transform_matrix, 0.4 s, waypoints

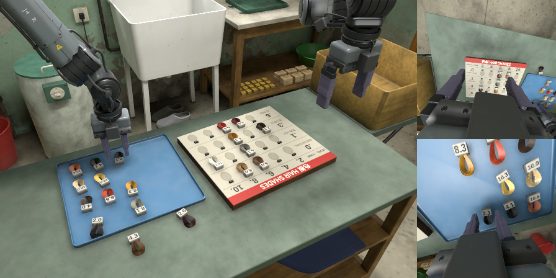R 76 -387 849, 0 0 -100, -16 -99 0, 38. L 388 62 1082, 0 0 -100, 0 -100 0, 94. Base. Camera 821 -481 1461, -70 35 -62, 45 89 1
right matrix: 0.988 -0.157 -0.001 0.076 -0.157 -0.988 0.001 -0.387 -0.001 -0.001 -1.000 0.849; gripper: 0.038
left matrix: 1.000 0.000 0.000 0.388 0.000 -1.000 0.000 0.062 0.000 0.000 -1.000 1.082; gripper: 0.094
base: 0.000 0.000 0.000

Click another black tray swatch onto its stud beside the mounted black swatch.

right matrix: 0.986 -0.165 -0.002 0.075 -0.165 -0.986 0.000 -0.387 -0.002 0.000 -1.000 0.819
left matrix: 1.000 0.000 0.000 0.388 0.000 -1.000 0.000 0.063 0.000 0.000 -1.000 1.082
